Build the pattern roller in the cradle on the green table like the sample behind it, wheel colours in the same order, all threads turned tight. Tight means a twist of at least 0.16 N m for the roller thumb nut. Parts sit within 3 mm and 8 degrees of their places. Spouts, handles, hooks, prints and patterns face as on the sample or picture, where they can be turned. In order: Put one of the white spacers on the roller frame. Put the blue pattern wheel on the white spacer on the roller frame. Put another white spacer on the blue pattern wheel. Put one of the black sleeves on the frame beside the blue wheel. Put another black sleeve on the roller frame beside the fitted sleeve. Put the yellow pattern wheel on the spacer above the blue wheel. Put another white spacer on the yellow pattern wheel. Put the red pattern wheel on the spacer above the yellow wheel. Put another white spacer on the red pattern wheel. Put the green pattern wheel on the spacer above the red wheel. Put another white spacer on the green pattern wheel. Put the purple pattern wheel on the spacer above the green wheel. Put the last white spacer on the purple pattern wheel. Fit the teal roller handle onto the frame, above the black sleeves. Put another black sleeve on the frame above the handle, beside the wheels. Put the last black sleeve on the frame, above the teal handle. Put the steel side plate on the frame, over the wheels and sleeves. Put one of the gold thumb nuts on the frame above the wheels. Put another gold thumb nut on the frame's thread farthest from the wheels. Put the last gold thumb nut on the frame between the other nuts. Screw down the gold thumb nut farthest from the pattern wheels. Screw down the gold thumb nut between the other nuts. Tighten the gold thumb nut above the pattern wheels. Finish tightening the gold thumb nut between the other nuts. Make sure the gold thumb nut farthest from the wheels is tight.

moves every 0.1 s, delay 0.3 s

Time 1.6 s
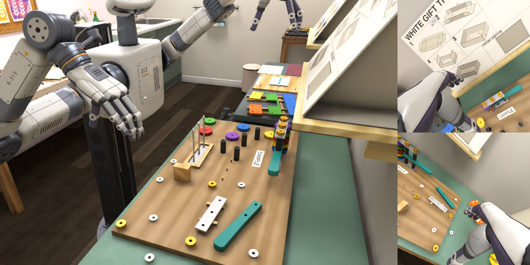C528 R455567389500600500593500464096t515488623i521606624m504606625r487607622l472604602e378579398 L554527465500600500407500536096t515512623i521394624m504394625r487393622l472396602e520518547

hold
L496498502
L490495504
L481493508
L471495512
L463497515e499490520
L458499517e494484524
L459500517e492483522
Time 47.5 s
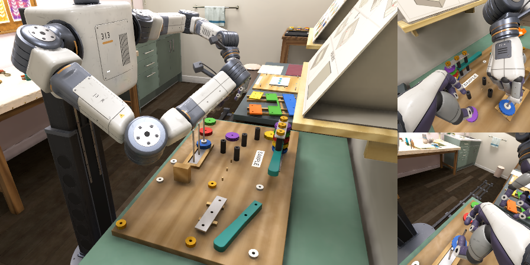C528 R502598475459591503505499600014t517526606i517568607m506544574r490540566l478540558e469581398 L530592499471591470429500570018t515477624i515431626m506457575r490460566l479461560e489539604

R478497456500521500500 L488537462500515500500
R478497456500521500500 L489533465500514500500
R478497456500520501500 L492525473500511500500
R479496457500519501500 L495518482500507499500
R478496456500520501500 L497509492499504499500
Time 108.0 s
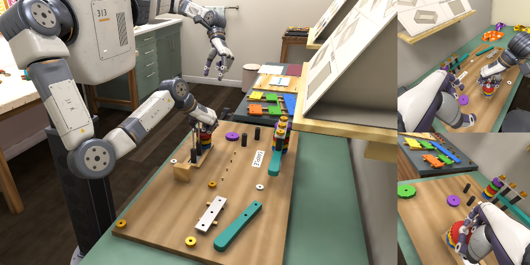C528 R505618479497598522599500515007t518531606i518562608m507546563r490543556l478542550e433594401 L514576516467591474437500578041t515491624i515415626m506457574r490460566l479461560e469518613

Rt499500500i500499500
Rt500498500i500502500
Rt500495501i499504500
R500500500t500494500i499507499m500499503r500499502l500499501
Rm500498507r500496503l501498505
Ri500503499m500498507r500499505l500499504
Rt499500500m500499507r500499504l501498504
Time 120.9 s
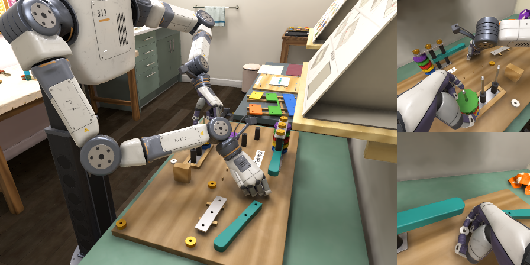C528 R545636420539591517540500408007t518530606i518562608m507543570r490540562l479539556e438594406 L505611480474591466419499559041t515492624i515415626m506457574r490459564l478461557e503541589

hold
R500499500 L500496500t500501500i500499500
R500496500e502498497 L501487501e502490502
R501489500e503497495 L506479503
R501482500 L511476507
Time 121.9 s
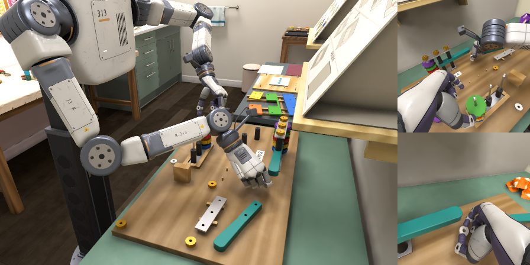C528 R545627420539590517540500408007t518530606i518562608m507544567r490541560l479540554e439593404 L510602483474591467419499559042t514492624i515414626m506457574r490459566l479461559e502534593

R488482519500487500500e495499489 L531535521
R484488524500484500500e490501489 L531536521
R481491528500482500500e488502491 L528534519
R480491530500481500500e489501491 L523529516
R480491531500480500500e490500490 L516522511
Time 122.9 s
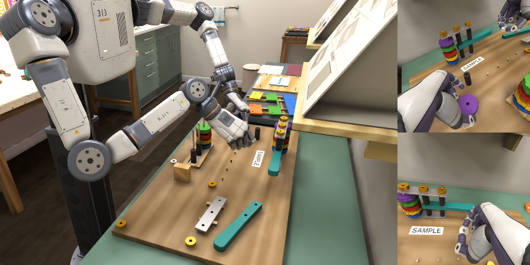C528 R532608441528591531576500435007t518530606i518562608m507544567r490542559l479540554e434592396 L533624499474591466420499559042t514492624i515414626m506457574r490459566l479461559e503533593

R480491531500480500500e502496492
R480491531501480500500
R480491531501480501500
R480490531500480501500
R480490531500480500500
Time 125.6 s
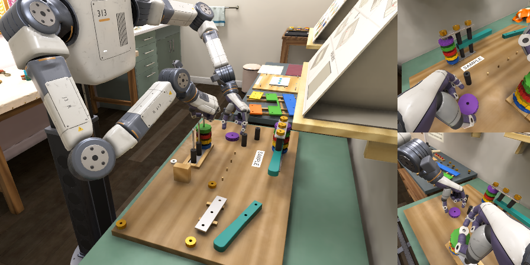C528 R505603479493591542599500515007t518530606i518562608m507544567r490542559l479540554e437590393 L533625499474591466419499559042t514492624i515414626m506457574r490459566l479461559e503533593

R500520500e493502497 L500512501
R500520500 L500512500
R500516500 L501510500
R500510499 L501507501
R500504500 L500503500
hold
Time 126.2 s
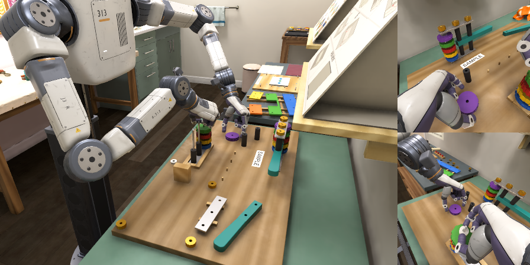C528 R505609480493591542599501515007t518530606i518562608m507544567r490542559l479540554e434591393 L533628499474591467419499559042t514492624i515414626m506457574r490459566l479461559e503536591

hold
hold
Rt500501500i500498499 Lt500495500i500504500
R500500500t499500500i500499500
Rt500498500i500502500
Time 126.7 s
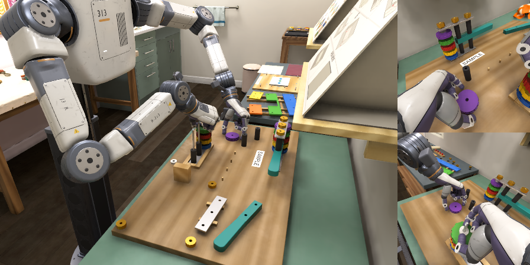C528 R505613480493591542599500515007t518530606i518562608m507544567r490542559l479540554e433592393 L534630499474591466419499559042t514492624i515414626m506457574r490459566l479461559e503537591

Rt500495500i500504500 Lt500496500i500505500
Rt500495501i500505500
Rt500497500i500505500m500500501r500500501l500500501 Lt500497500i500505500
Ri499503500m500499504r500500502l500500502 Lt501499500i501503500
Rt499501499m500499505 Lt501493499i501508499m500500498r500500498l500500499
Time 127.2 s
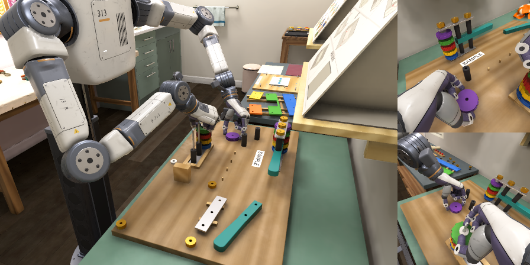C528 R505613480493591542599500515012t518527607i518564608m507544567r490542559l479540554e433592393 L534630499474591466419499559034t514487624i515420626m506457574r490459566l479461559e503537591

Rm500500505r500500502l500500502 Lt501487498i501513498m500500497r500500497l500500497
Rm500500504r500500502l500500502 Lt501485498i501514498m500500497
Rr500500502 Lt501484498i502515498m500500497r500500497
Rr500500502l500500502 Li502515498m500500497r500500497l501499498
Rr500500502l501500501 Lm500500497l501499498
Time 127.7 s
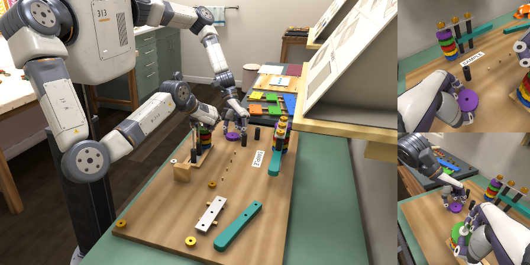C528 R505613480493591542599500515015t517526606i517568608m507543572r490542562l478540556e433592393 L534630499474591467419499559032t515486624i515422625m506457572r490459564l479461557e503537591

Lm500500497r500500497l501499498
Rr500499501l501499501 Lm500500497l500500498
R500499500r500499501 Lm500500497r500500497l500500498
R500491500 L500497500
R500481499 L500492500m500500497r500499497l500499498
R500472497 L499486500
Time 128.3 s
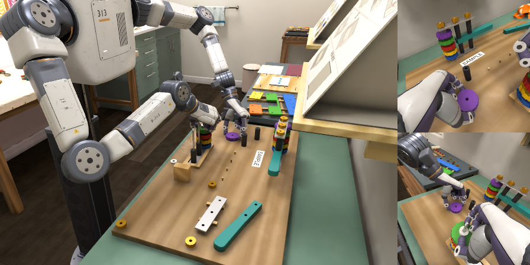C528 R505613480493591542599500515014t517526606i517568608m507543574r490541565l479540559e433592393 L534630499474591467419499559031t515485624i515422625m506456567r490459560l479460554e503537591

R499468492500501500500 L497480499
R497472484501502500500 L492473494500501500500m500499499r499499499l500499499
R496480475500503500500 L485466489500502500500e497484506
R494487463500504500500 L479460484500503500500
R493491452500505500500 L475458482500504500500
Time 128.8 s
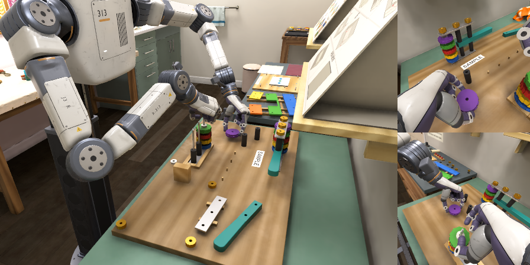C528 R505605479494591542599500515014t517526606i517568608m507543574r490541566l479539559e436590392 L533627499474591466419499559031t515485624i515422625m506456564r490459557l479459551e502534593

R492495446500506500500 L473457481500504500500
R492495446500506500500 L473458481500504500500
R492496446500507500500e466479463 L472463481500504500500
R492495446500507500500 L472470481500504500500
R492495445500506500500 L473481481500504501500
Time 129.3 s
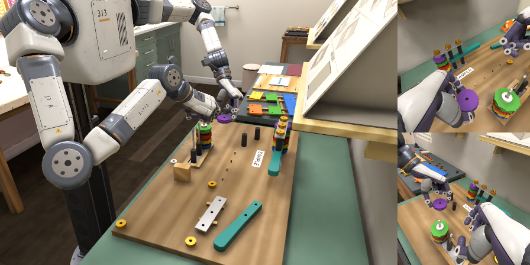C528 R502596459497590542600500507014t517526606i517568608m507543574r490541566l479539559e428585379 L523606492473591468422500563032t515485624i515422625m506455563r490458556l478458551e500527596

R492496445500506500500 L474492481500503501500
R492498449500506500500 L479501485499503501500
R493500456499505500500 L485505489499502500500
R495503467499504500500 L493505495
R497506479500503500500
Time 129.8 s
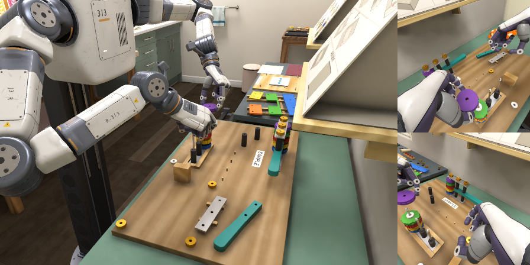C528 R498594431502590543600500495014t517526606i517568608m507543574r490541566l479539559e410573361 L509593482471591470427499568032t515485624i515422625m506455563r490458556l478458551e503526593

R499505490
L500500500
hold
hold
R500500500 L500502501
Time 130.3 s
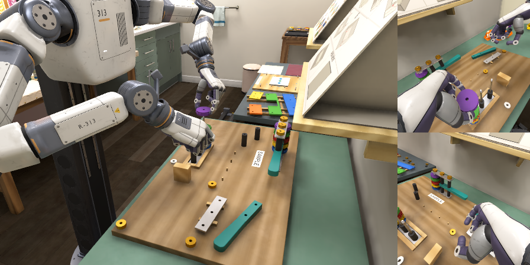C528 R496595416505591542599500489014t517526606i517568608m507543574r490541566l479539559e399565355 L505595479471591470428500569032t515485624i515422625m506455563r490458556l478458551e505529591

L500505502501500501500
L500506502
L500506501e502499498
L500506500
L501506500
hold
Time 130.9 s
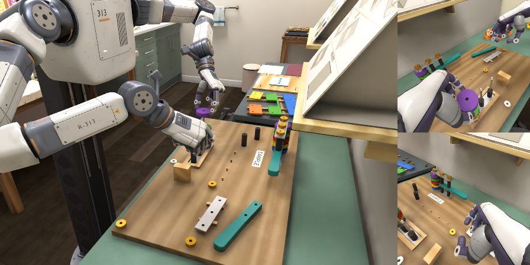C528 R496595416505591542599500489014t517526606i517568608m507543574r490541566l479539559e399564355 L505596480470591470428499569032t515485624i515422625m506455563r490458556l478458551e505529591

hold
L500500500
hold
hold
L500510500
L500518500
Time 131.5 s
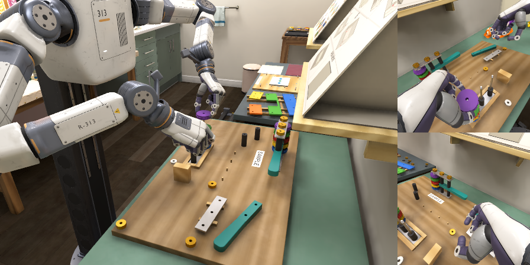C528 R496595416505591542599500489014t517526606i517568608m507543574r490541566l479539559e399565355 L505598480470591470428498569032t515485624i515422625m506455563r490458556l478458551e505529591

L499520500
L500515500
L500508500
hold
hold
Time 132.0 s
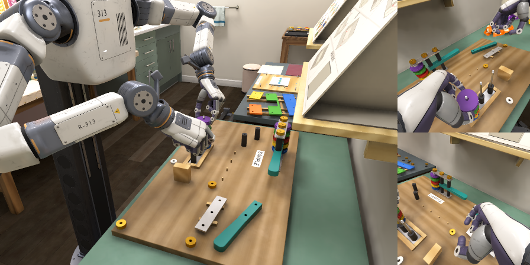C528 R496595416505591542599500489014t517526606i517568608m507543574r490541566l479539559e399565355 L505605480470591470428498569032t515485624i515422625m506455563r490458556l478458551e506532590

Rt500499500i500501499 Lt501488499i500511499r500499500
Lt500496500i500504500
Lt500501500i500499500r500501500
Rt500499500 Lt500504500i501497500r500501500
Lt500505500i501495500
Lt500506500i500494500m500501505r500501504l500502504
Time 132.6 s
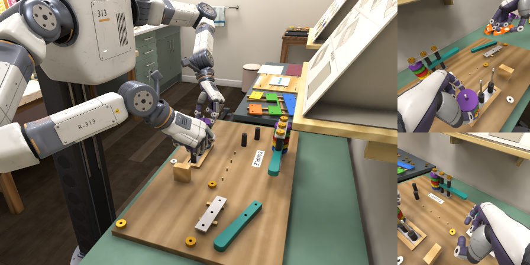C528 R496595416505591542599500489015t517526606i517569607m507543574r490541566l479539559e399565355 L505606480470591470428498569032t515485624i515421626m506455563r490457556l478458551e506533589

Lt500503500i500496500m500502507l500501503
Lm500502508r500501508l501502506
R500499500 L500499500m500500506l500500503
R499496503499497500500 L500491501m500499504l500500503
R498493506498493500500 L501482504m500499503r500500502l500500502
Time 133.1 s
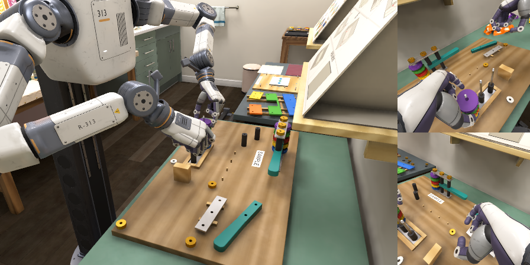C528 R496595416505591542599500489016t517525606i517569607m507543574r490541566l479539559e399565355 L505606480470591470428498569041t515492624i515415626m506457568r490459560l478459554e506533589

R497495510497488500500 L503477510
R496499513496485500500 L505477518r500500501
R494503515496483500500 L508479531l500500501
R494504516495482500500 L510482542
R493505517495481500500 L512484549
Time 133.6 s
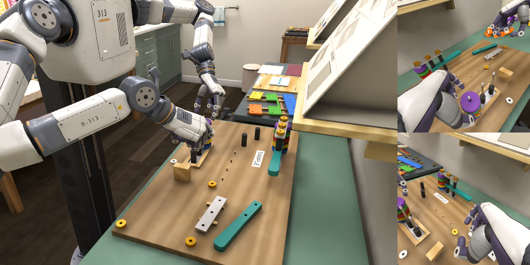C528 R495593418500592539600499500016t517525606i517569607m507543574r490541566l479539559e401564354 L506599482470591470428498569041t515492624i515415626m506457574r490460565l478460558e504530592

R494504517495481499500 L512484550l501501501
R494504517496481499500 L512488546499501499500
R494505516496481498500 L510494539
R494505516496481498500 L508501529
R494505516496481498500 L505506520
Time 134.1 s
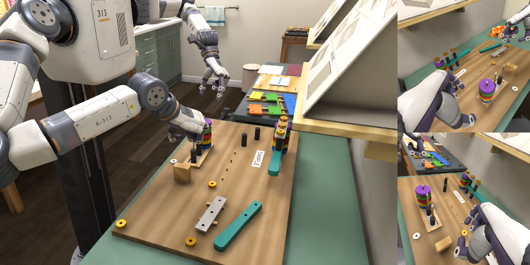C528 R492595426490595530595500532016t517525606i517569607m507543574r490541566l479539559e407564355 L511590504470591470427499569041t515492624i515415626m506457574r490460566l478460559e482522608

R494505517496481498500 L503505510
R494505517496481497500
R493505517496481497500
R493504516497482496500
R494504516497481496500
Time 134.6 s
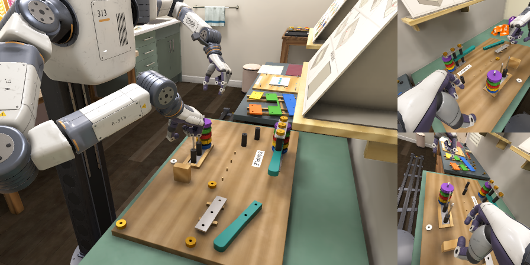C528 R488598434485597519579500562016t517525606i517569607m507543574r490541566l479539559e414566357 L514591516471591470428500569041t515492624i515415626m506457574r490460566l479461560e470521613

R493505517497481496500
R494505517497481496500
R493504516498482496500
R493504516498482496500
R493505516498481496500
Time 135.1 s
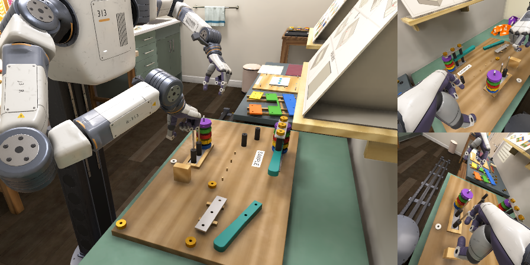C528 R485601442488599508554500584016t517525606i517569607m507543574r490541566l479539559e422569360 L514591516470591470428500570041t515492624i515415626m506457574r490460566l479461560e470521613

R493505517498481496500
R494505516499481496500
R494506516499482495500
R494508515500483495500
R495511512500487496500
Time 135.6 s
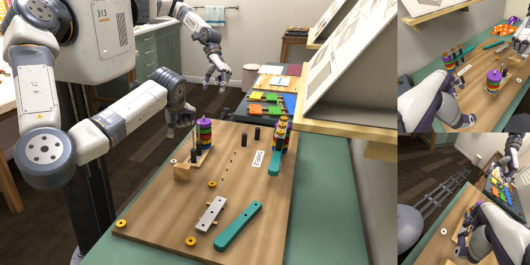C528 R481603450493600501524500597016t517525606i517569607m507543574r490541566l479539559e429571364 L514591516470591470428500570041t515492624i515415626m506457574r490460566l479461560e470521613

R496516509500490498500
R497527505500494499500
R499537503500497499500
R499543501
R499542500
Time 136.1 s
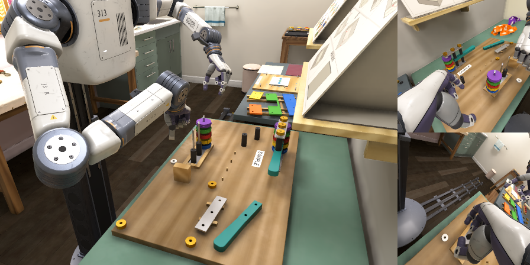C528 R479609456500600500500500600016t517525606i517569607m507543574r490541566l479539559e434573368 L514591516470591470428500570041t515492624i515415626m506457574r490460566l479461560e470521613

R500534499500500500500
R500523500
R501511500
hold
hold
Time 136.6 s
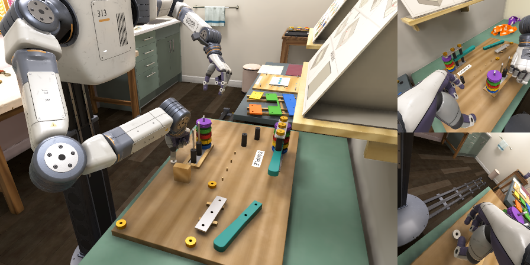C528 R479628457500600500498500600016t517525606i517569607m507543574r490541566l479539559e429579371 L514591516470591470428500570041t515492624i515415626m506457574r490460566l479461560e470521613

hold
R499504500
R499508500
R500512500
R500512500
R500510500
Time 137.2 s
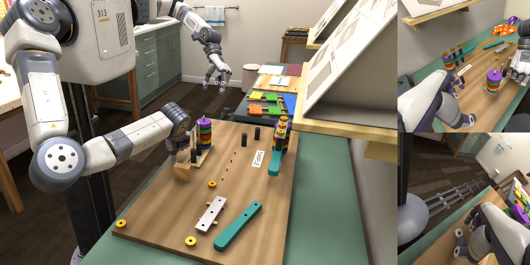C528 R479631457500600500498500600016t517525606i517569607m507543574r490541566l479539559e428580372 L514591516470591470428500570041t515492624i515415626m506457574r490460566l479461560e470521613

R500507500
hold
hold
hold
Rt500505500i500496500
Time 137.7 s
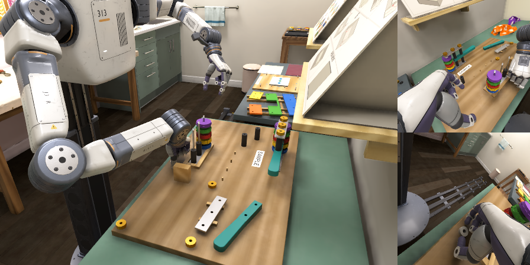C528 R479636457500600500498500600016t517525606i517569607m507543574r490541566l479539559e427581373 L514591516470591470428500570041t515492624i515415626m506457574r490460566l479461560e470521613

hold
Ri500496500
Ri500496500
Ri500496500
Rt500497500i500496500
Rt500496500i500498500
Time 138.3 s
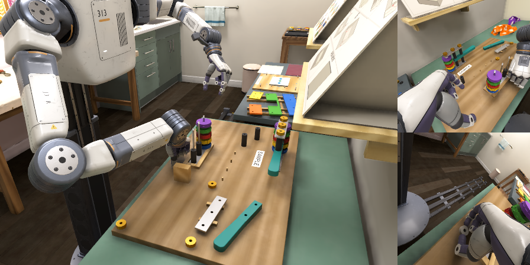C528 R479636457500600500498500600010t517529606i517566607m507543574r490541566l479539559e427581373 L514591516470591470428500570041t515492624i515415626m506457574r490460566l479461560e470521613

Rt500501499
Rt501506498i501497498m500500497r500500498l500501498
Rt501508498i501495498r500500497l501500497
Rm500500497
Ri501494498m500500497r500500497l501501498
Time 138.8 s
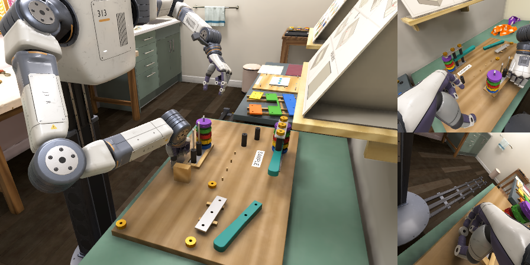C528 R479636457500600500498500600009t517528606i518562608m507543574r490541566l479539559e427581373 L514591516470591470428500570041t515492624i515415626m506457574r490460566l479461560e470521613

Rt500506498m500500497r500500497l501500498
Ri501493497m500500497l500500498
Rm500500497r500500497l500500498
R500500501
R500497501m500500497r500501497l500501498
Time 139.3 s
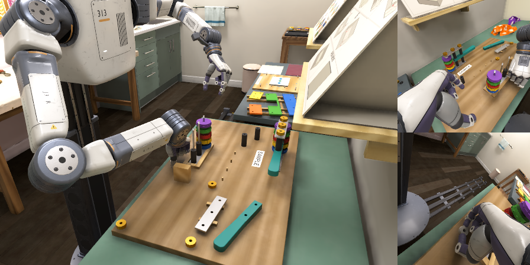C528 R479636457500600500498500600006t518531606i518562608m507543569r490541561l479540555e427581373 L514591516470591470428500570041t515492624i515415626m506457574r490460566l479461560e470521613

R500493500
R500486500
R500480500m500501498r500501498l500501498
R500468500
R500460500
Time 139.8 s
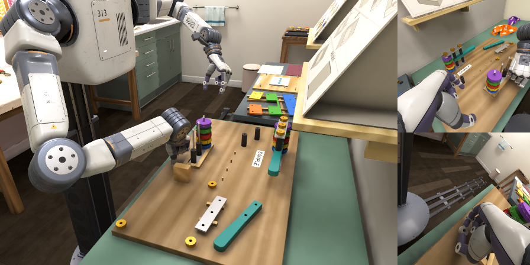C528 R479634457500600500498500600006t518531606i518562608m507543565r490541558l478540553e428581373 L514591516470591470428500570041t515492624i515415626m506457574r490460566l479461560e470521613

R501454500
R503456502
R508463506500501501500
R514470512500502501500
R523477520500503500500
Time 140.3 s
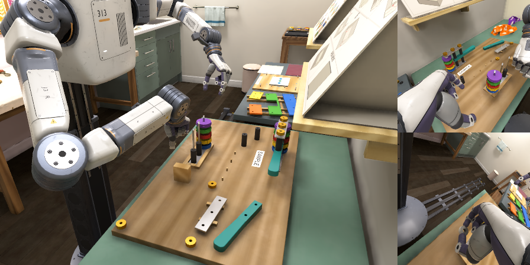C528 R479615457501600500498500600007t518531606i518562608m507544563r490542556l478541551e431576370 L514591516470591470428500570041t515492624i515415626m506457574r490460566l479461560e470521613

R531481527500504500500
R536483531500505500500
R537483532500506500500
R534488529500505500500
R528495524500504500500
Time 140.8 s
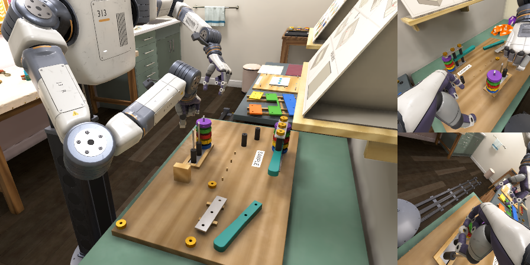C528 R489602466500600500503500600007t518531606i518562608m507544563r490542556l478541551e444574376 L514591516470591470428500570041t515492624i515415626m506457574r490460566l479461560e470521613

R521502518500503499500
R514505512500502499500
R508504506
hold
hold
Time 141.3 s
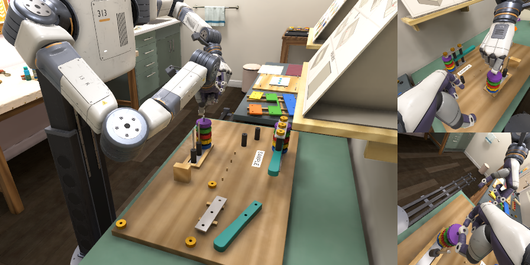C528 R504599479500600500510500599007t518531606i518562608m507544563r490542556l478541551e459572389 L514591516470591470428500570041t515492624i515415626m506457574r490460566l479461560e470521613

hold
R500504499501501500500
R501508499
R501509499
R500507500500500499500
R500506500
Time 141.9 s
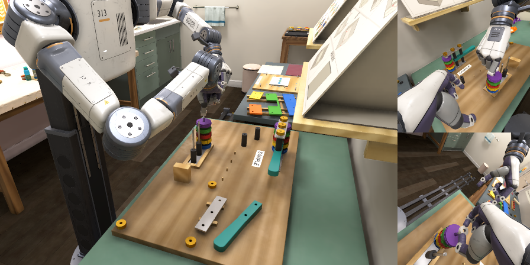C528 R505600479500600500511500599007t518531606i518562608m507544563r490542556l478541551e460572391 L514591516470591470428500570041t515492624i515415626m506457574r490460566l479461560e470521613

R500506500
R500505501
hold
hold
R500500500
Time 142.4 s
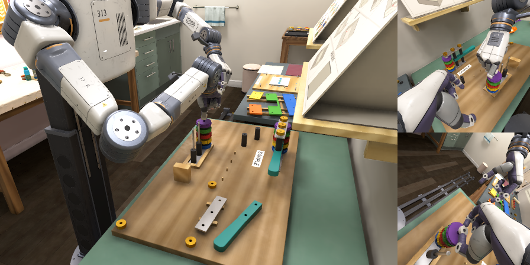C528 R505603479501600500511500599007t518531606i518562608m507544563r490542556l478541551e458574391 L514591516470591470428500570041t515492624i515415626m506457574r490460566l479461560e470521613

hold
R500503500
R500508500
R500511500
R500509500
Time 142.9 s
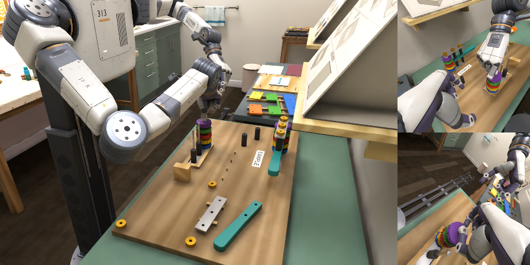C528 R505604479501600500511500599007t518531606i518562608m507544563r490542556l478541551e458574391 L514591516470591470428500570041t515492624i515415626m506457574r490460566l479461560e470521613

R500506500
hold
hold
hold
hold
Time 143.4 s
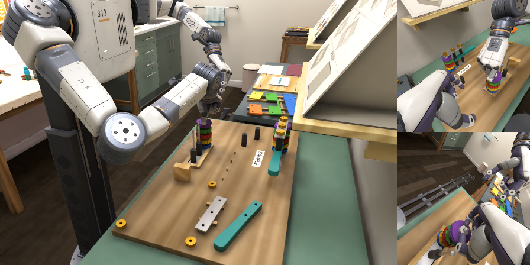C528 R505608479501600501511499599007t518531606i518562608m507544563r490542556l478541551e457575391 L514591516470591470428500570041t515492624i515415626m506457574r490460566l479461560e470521613

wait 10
Rt498505497m500501500r499501500
hold
hold
hold
hold
hold
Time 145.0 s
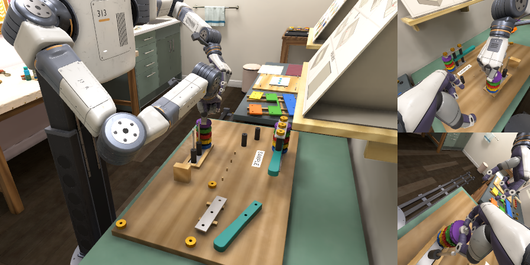C528 R505608479501600501511499599007t517531606i518562608m507545563r490542556l478541551e457575391 L514591516471591470428500570041t515492624i515415626m506457574r490460566l479461560e470521613

hold
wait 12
Rt501505497
hold
hold
hold
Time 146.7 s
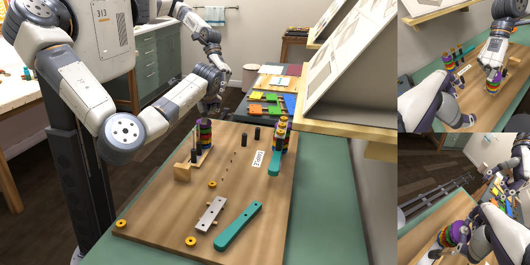C528 R505608479501600501511499599007t516531606i518562608m507545563r489543556l478541551e457575391 L514591516471591470428500570041t515492624i515415626m506457574r490460566l479461560e470521613

hold
hold
hold
hold
hold
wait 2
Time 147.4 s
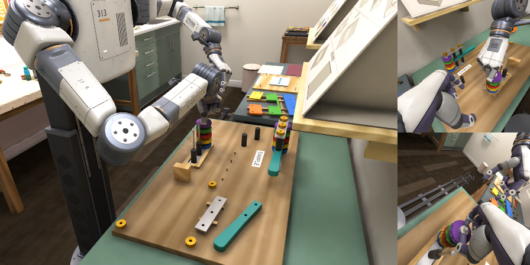C528 R505608479501600501511499599007t517531606i518562608m507545563r489543556l478541551e457575391 L514591516470591470428500570041t515492624i515415626m506457574r490460566l479461560e470521613

Rt500504498i501495498
Rt500501500i500498500
Rt500499500i500501500
Rt500496500i500504500
Rt499494501i499505500
hold
Rt499497500i499504500
Rt500498500i500503501
R500499500
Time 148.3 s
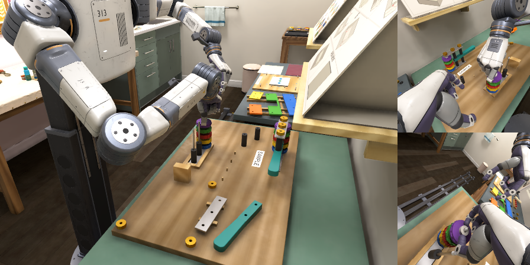C528 R505608479501600501511499599013t517527606i518565607m507545563r489543556l478541551e457576391 L514591516470591470428500570041t515492624i515415626m506457574r490460566l479461560e470521613

R501491499i500502501
R501482498500501500500
R501475494500504500500t500501500m500499504r500498502l501499502
R502475489500507500500i500499500m500498507r500498506l501498505
R503484483500510500500m500498507r500500505l500499504
